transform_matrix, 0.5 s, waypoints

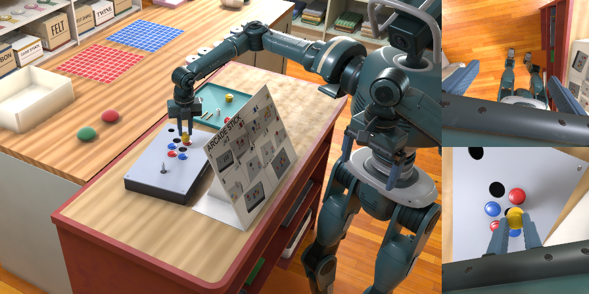R 370 -558 123, -1 0 -100, -87 49 1, 22. L 390 149 426, 0 0 -100, 0 -100 0, 110. Base. Camera 1182 581 1114, -52 -61 -60, -77 64 2
right matrix: -0.487 -0.873 -0.008 0.370 -0.873 0.487 0.000 -0.558 0.004 0.007 -1.000 0.123; gripper: 0.022
left matrix: 1.000 0.002 0.001 0.390 0.002 -1.000 0.000 0.149 0.001 0.000 -1.000 0.426; gripper: 0.110
base: 0.000 0.000 0.000

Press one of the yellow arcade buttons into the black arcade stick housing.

right matrix: -0.486 -0.874 -0.003 0.385 -0.874 0.486 -0.002 -0.553 0.003 0.002 -1.000 0.106; gripper: 0.012
left matrix: 1.000 0.002 0.001 0.389 0.002 -1.000 0.000 0.149 0.001 0.000 -1.000 0.426
